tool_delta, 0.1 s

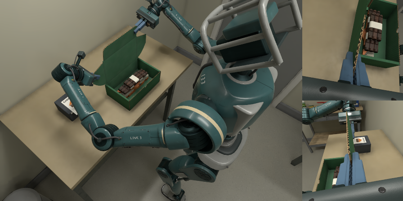R -46 675 880, -63 27 -73, -77 -14 62, 2. L -218 785 671, 43 72 55, 79 0 -62, 2. Base. Camera 973, 4 82 57, 100 -5 0

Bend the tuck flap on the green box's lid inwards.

R499492500495500483498 L500500500500500500498 B500500500
